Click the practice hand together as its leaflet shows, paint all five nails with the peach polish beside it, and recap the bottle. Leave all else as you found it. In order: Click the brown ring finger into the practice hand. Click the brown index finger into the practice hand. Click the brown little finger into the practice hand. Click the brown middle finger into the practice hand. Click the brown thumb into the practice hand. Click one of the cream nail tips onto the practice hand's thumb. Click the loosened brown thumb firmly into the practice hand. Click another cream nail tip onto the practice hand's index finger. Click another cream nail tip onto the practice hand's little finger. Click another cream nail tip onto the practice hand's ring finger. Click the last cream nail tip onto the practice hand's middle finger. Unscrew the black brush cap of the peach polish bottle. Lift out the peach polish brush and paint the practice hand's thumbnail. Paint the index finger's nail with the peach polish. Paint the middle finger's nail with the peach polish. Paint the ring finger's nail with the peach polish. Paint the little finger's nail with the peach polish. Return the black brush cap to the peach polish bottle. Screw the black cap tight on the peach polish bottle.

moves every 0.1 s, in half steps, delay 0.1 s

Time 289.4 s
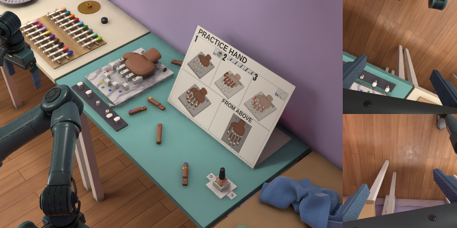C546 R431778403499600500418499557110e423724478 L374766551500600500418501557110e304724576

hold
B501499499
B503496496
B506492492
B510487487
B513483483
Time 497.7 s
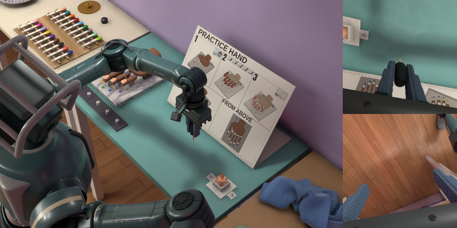C546 R471778326500600501459499591110e502725394 L507788512501600500437500577018e448747558

L421500614
L421500614
L421500614
L421500612
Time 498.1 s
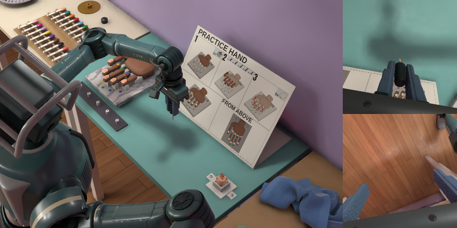C546 R471778326500600501459499591110e502725394 L491788536501600500437500577018e429749576

L421500612
L421500614
L423498614
L423498612
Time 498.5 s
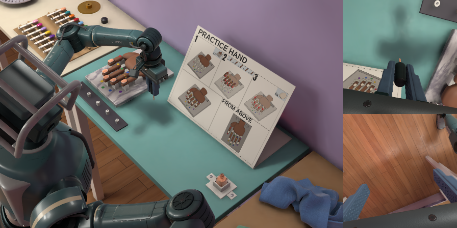C546 R471778326500600501459499591110e502725394 L475788559501600500437501577018e407752587

L423498612
L423500612e412502504
L423500612500500502500e421502498
L423500612e428504495
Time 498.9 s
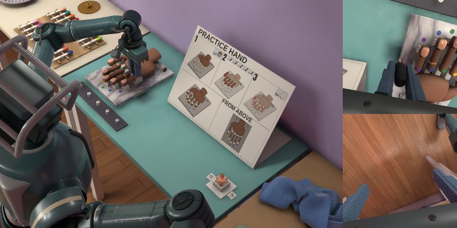C546 R471778326500600501459499591110e503725394 L459787583501600500437501577018e387753589

L424500609e442504493
L428498605
L434500596
L447506575
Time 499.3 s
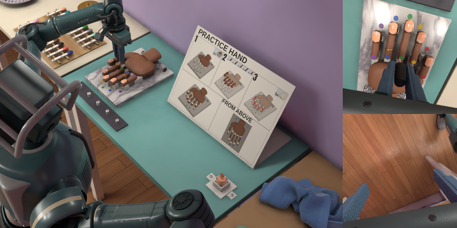C546 R471778326500600501459499591110e502725394 L443787606500600499437501578018e373754588

L464514554
L482516527
L495512509
L500506500
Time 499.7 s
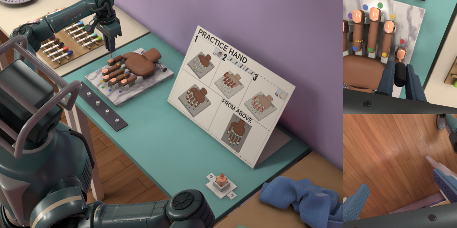C546 R471778326500600501459499591110e502725394 L435790618500600500437501577018e369755588

hold
hold
hold
L502506500
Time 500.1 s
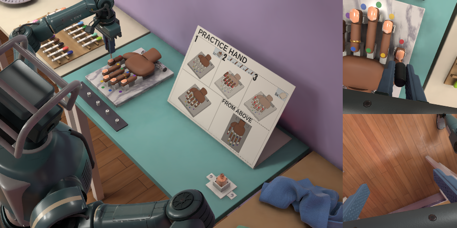C546 R471778326500600501459499591110e502725394 L435790618500600500437500577018e369755587

L502512500
L500512500
L500506500
L500502500
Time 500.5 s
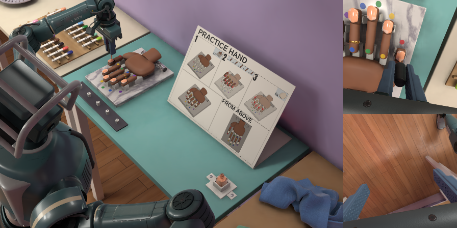C546 R471778326500600501459499591110e502725394 L435792618500600500437500577018e369755587

hold
hold
L500498500
L500494498
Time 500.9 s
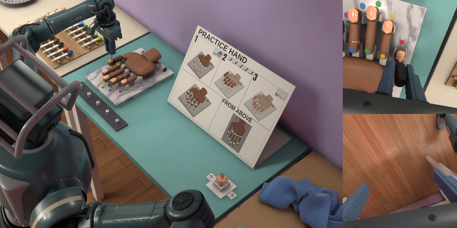C546 R471778326500600501459499591110e502725394 L435792618500600500437500577018e369755587

L503494495
L505500493
L503506495
L500508498
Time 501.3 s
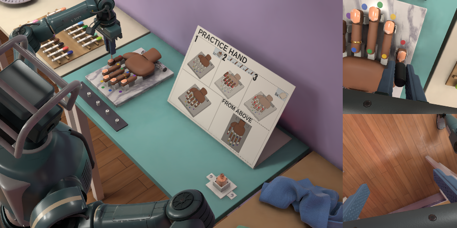C546 R471778326500600501459499591110e502725394 L436792617500600500437500577018e369755587

L502506502
L507504503
L507504507
L505502507
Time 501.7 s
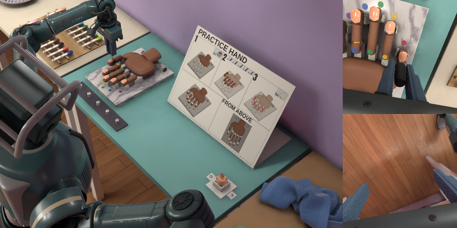C546 R471778326500600501459499591110e502725394 L436793617500600500437500577018e370755588

L503498506
L500492500
L490492489
L479496481
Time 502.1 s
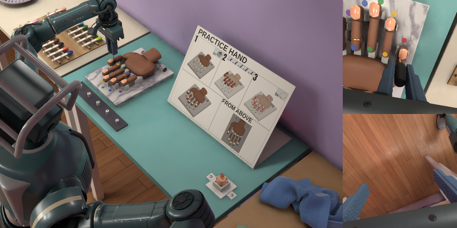C546 R471778326500600501459499591110e502725394 L437792618500600500437500577018e371755588

L481504485
L491508493
L495508497
L495504497
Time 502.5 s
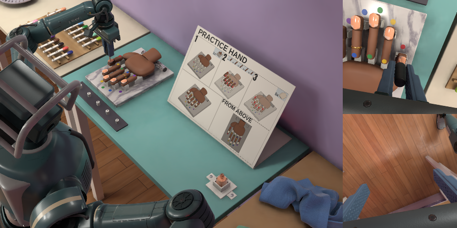C546 R471778326500600501459499591110e502725394 L434792615500600500437500577018e366756587

L493504495
L493502495
L495498497
L500492502
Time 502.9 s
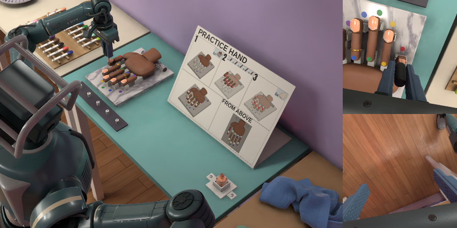C546 R471778326500600501459499591110e502725394 L433793614500600500437500577018e365756586

L507492517
L511498529
L510504523
L504508512
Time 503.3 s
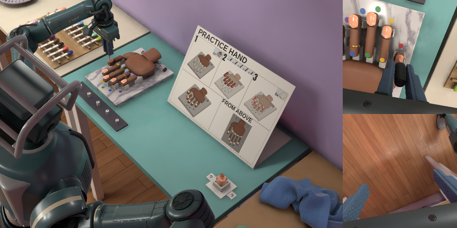C546 R471778326500600501459499591110e502725394 L434792617500600500437500577018e368755587

L503506506
L505504505
L509504505
L509502505
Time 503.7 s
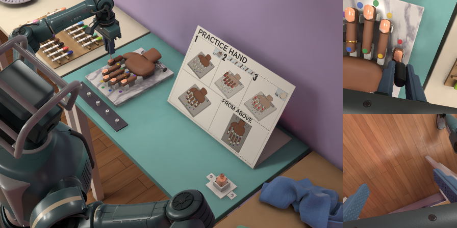C546 R471778326500600501459499591110e502725394 L435793619500600500437500577018e369756587

L507498503
L502490500
L499480494
L498476488
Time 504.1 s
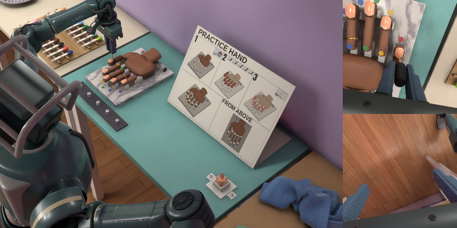C546 R471778326500600501459499591110e502725394 L436791620500600500437500577018e370755588

L498482490
hold
hold
hold
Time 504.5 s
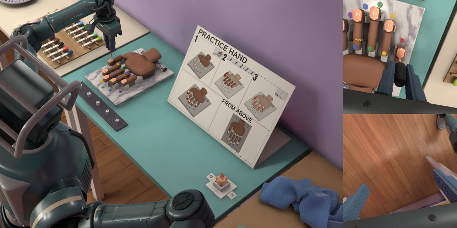C546 R471778326500600501459499591110e502725394 L435788618500600500437500577018e370755588

L491504467
L482508436
L478508427
L481506434
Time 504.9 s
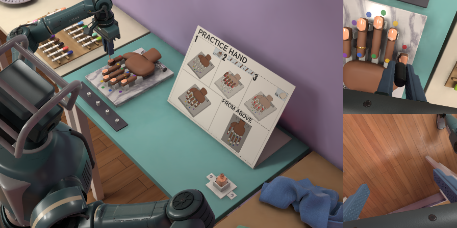C546 R471778326500600501459499591110e502725394 L434789612500600501437500577018e366755587

L489510459
L495512485
L500512498
L500510500
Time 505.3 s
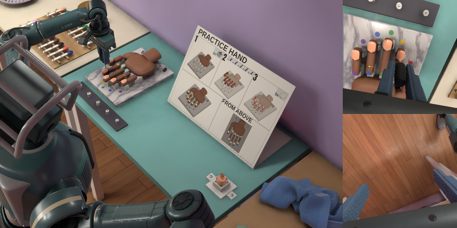C546 R471778326500600501459499591110e502725394 L431791603500600500437500577018e361756585

L503506504
L505504505
L507504507
L507502507
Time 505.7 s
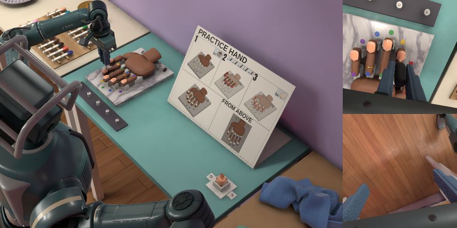C546 R471778326500600501459499591110e502725394 L432792603500600500437500577018e361756585

L507498507
L502494502
L497494492
L494498485
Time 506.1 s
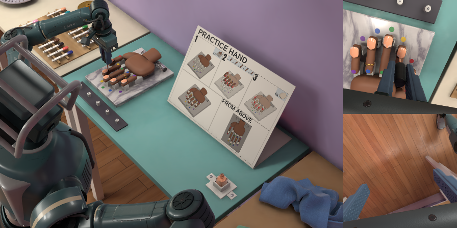C546 R471778326500600501459499591110e502725394 L433792604500600500437500577018e362756586

L496504488
L499508496
L502508502
L505504505
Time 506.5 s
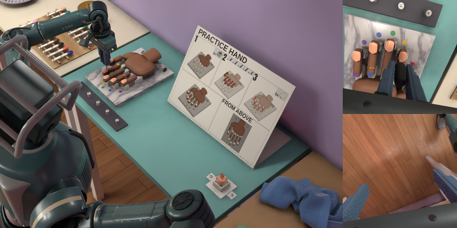C546 R471778326500600501459499591110e502725394 L432793602500600500437500577018e361756585

L507504507
L507502507
L505498503
L500490502
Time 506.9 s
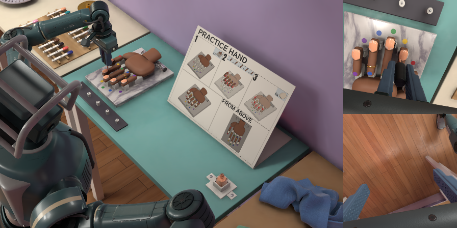C546 R471778326500600501459499591110e502725394 L433793603500600500437500577018e362756586

L494480501
L488474500
L490482500
hold
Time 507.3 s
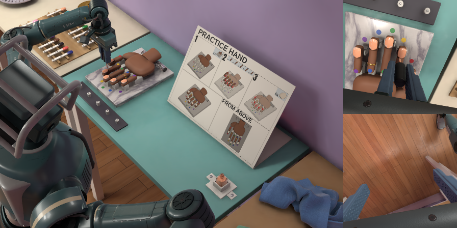C546 R471778326500600501459499591110e502725394 L432789603500600500437500577018e362756585

hold
L507504479
L509506458
L511508452
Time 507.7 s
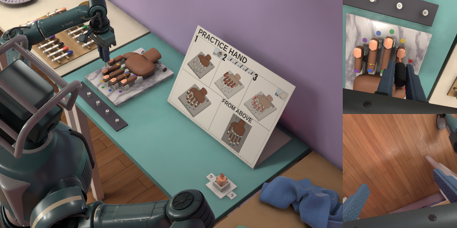C546 R471778326500600500459499591110e502725394 L432789602500600500437500577018e362756585

L509508458
L506510475
L503512491
L500512500
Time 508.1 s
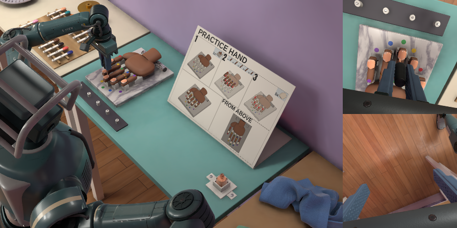C546 R471778326500600501459499591110e502725394 L434791593500600500437500577018e362756585

L500510500
L502506502
L505504505
L507502507
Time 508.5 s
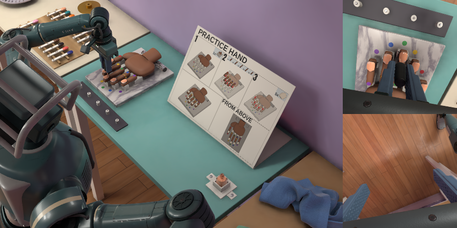C546 R471778326500600501459499591110e502725394 L434793593500600500437500577018e361756585

L507502507
L505496503
L498490500
L488492502
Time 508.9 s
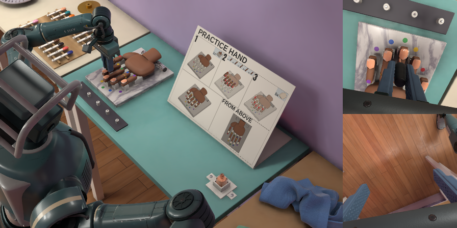C546 R471778326500600501459499591110e502725394 L435793595500600500437500577018e363756586

L480498503
L484504503
L494506503
L503506504
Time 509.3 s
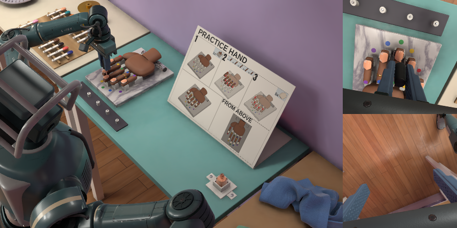C546 R471778326500600501459499591110e502725394 L432792595500600500437500577018e360756585

L505504505
L507504505
L507502505
L507498503
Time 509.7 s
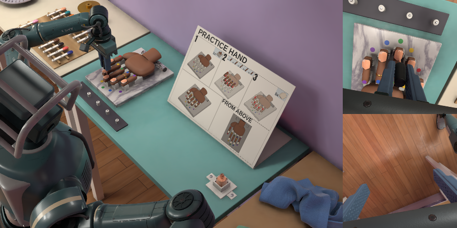C546 R471778326500600501459499591110e502725394 L433793596500600500437500577018e361756585

L502490500
L499480494
L498474488
L498482490
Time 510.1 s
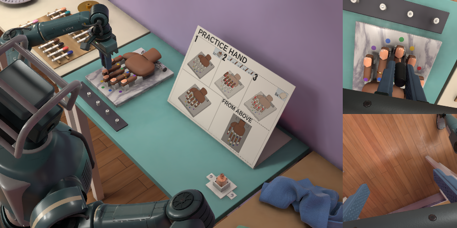C546 R471778326500600501459499591110e502725394 L433791596500600500437500577018e362756585

hold
L500500500
hold
L504502497
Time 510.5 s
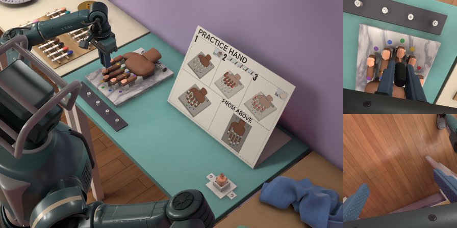C546 R471778326500600501459499591110e502725394 L433788595500600500437500577018e362756585

L517504489
L529508479
L534510474
L531510477e525494506
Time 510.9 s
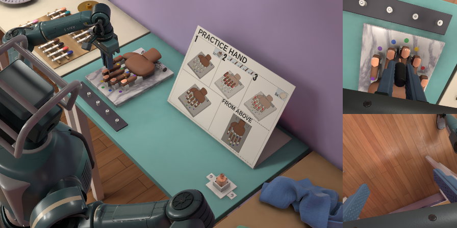C546 R471778326500600501459499591110e502725394 L437789592500600500437500577018e366756587

L520510487
L507510495
L500512500
L498510502
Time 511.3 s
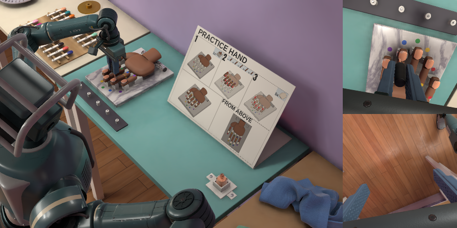C546 R471778326500600501459499591110e503724394 L441791589500600500437500577018e368755587

L503508504
L505504505
L507504507
L507502507
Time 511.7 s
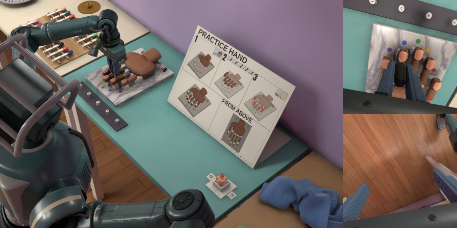C546 R471778326500600501459499591110e503724394 L441793590500600500437500578018e368755587

L505498505
L500492500
L488492490
L479496481
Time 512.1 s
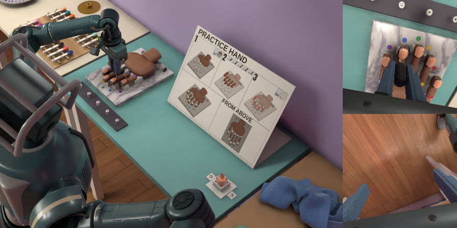C546 R471778326500600501459499591110e503724394 L442792590500600500437500577018e369755587

L483504484
L493508493
L495508497
L493502495
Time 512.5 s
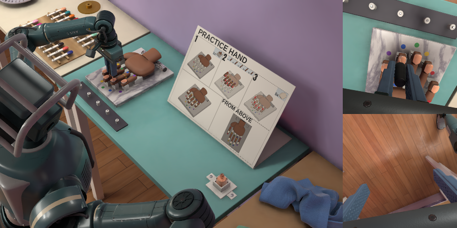C546 R471778326500600501459499591110e503724394 L439793588500600500437500577018e365755587

L493502495
L493502495
L495496497
L500490502
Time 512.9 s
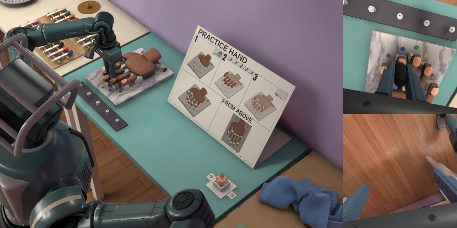C546 R471778326500600501459499591110e503724394 L438793587500600500437500577018e364755586

L512480514
L520476525
L516482522
hold
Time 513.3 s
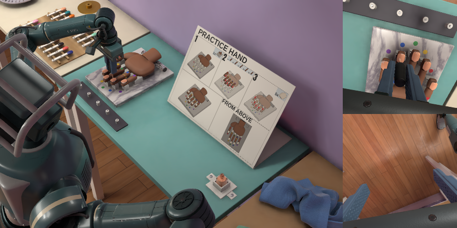C546 R471778326500600501459499591110e503724394 L440789590500600500437500578018e368755587

hold
hold
L518504489
L535508480
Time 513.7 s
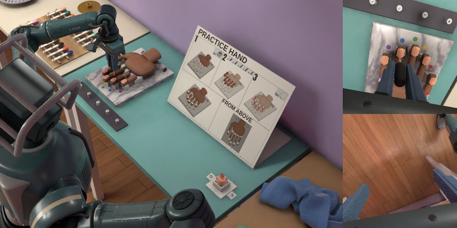C546 R471778326500600501459499591110e503724394 L440788590500600500437500577018e368755587

L541510477
L535510480
L522510488
L509510494
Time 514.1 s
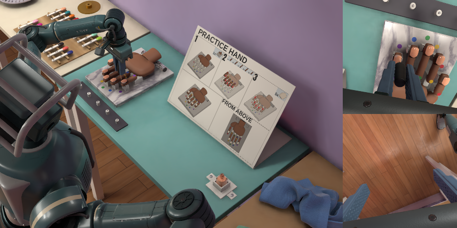C546 R471778326500600501459499591110e503724394 L448791586500600500437500577018e376755589

L500510500
L498510500
L496508499
L495504495
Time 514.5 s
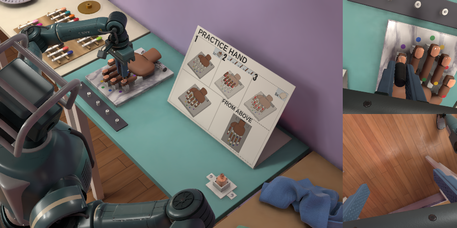C546 R471778326500600501459499591110e503724394 L448792586500600500437500577018e376756589

L493504493
L493502493
L493498497
L500490502
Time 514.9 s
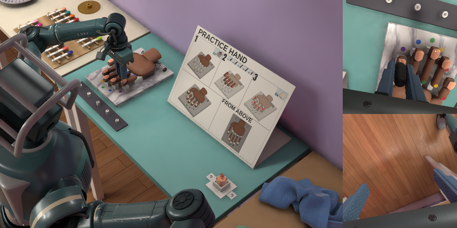C546 R471778326500600501459499591110e503724394 L447793585500600500437500578018e375756589

L510480515
L520474525
L515482520
hold
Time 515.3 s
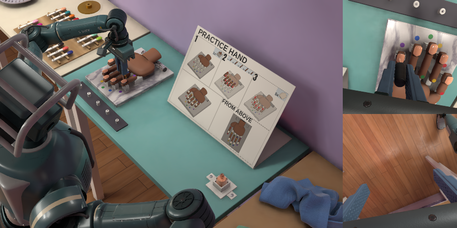C546 R471778326500600501459499591110e503724394 L449789587500600500437500577018e377755589

L500500502
hold
L504500497500496500500
L513496482500476500500
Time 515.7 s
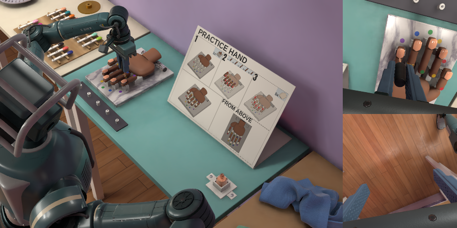C546 R471778326500600501459499591110e503724394 L450788588500600500437500577018e378755589

L527494463500454500500
L541496443502430500500
L552498431502414500500
L557500424500406498500e564492498
